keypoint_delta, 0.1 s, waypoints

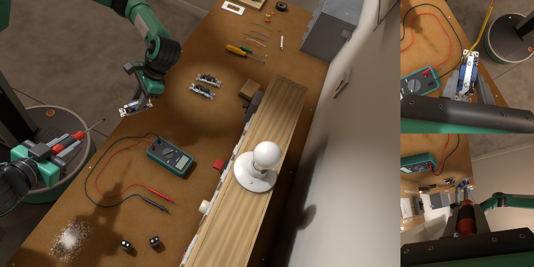R -239 659 349, 41 40 82, -88 -4 47, 25. L -100 745 556, -38 90 -23, -41 6 91, 32. Camera 895, 12 85 52, 99 -14 0

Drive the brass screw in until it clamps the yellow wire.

R542504501454498525495498498 L501500501506494465493506533
